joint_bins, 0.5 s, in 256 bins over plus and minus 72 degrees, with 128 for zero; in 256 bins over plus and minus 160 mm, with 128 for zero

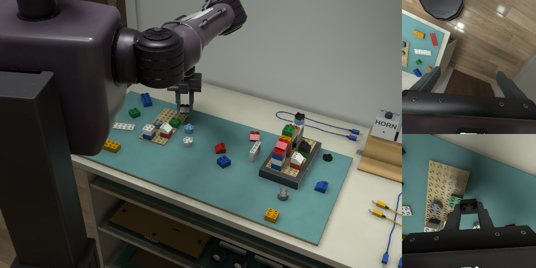R joints 89 24 -123 69 -58 11 -46, 562 -194 93, -1 0 -100, 7 -100 0, 30. L joints -12 138 20 106 -76 45 126, 433 353 455, 0 0 -100, 0 100 0, 110. Torso joints 835. Base. Camera -758 -415 991, 79 10 -60, 13 -99 1

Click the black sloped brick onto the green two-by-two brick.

130 126 125 131 131 128 85 0 128 127 128 129 129 127 129 255 131 128 128 128
